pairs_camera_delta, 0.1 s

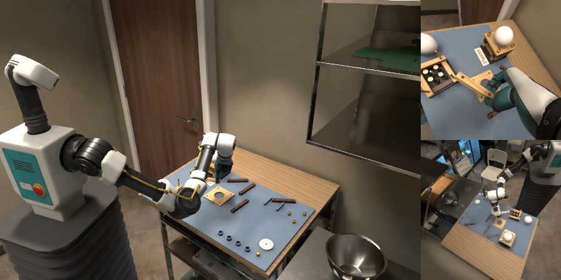R 32 177 1412, -16 96 22, 12 -20 97, 12, tips 14 32 124, 24 60 125, 7 59 126, -10 43 56, -22 42 51. Base. Camera 983, -5 -87 -48

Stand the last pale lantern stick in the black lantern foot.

position x=-30 y=-9 z=+2 rotation rx=+3.3 ry=-14.5 rz=-7.2 grip=-12 thumb thumb_x=+0 thumb_y=+9 thumb_z=-3 index index_x=-1 index_y=-4 index_z=-2 middle middle_x=+0 middle_y=-6 middle_z=-2 ring ring_x=-1 ring_y=+0 ring_z=+0 little little_x=+0 little_y=+0 little_z=+0 | base forward=+0 left=+0 turn_left=+0.0
